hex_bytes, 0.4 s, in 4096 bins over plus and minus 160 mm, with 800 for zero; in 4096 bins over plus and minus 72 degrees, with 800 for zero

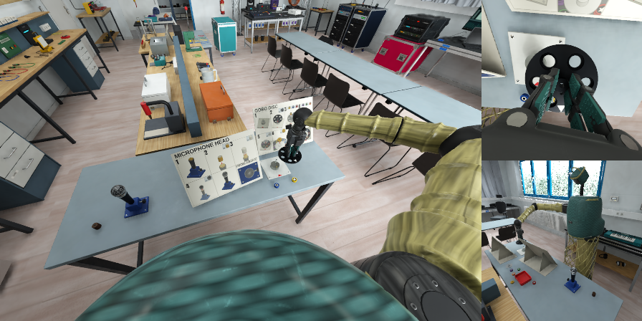R 282 664 621, 0 100 0, 99 0 11, 21. Base. Head -10 50. Camera 1656, 0 77 64, 100 0 0

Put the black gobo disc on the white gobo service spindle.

7F055984080480084FFF5800800800800800
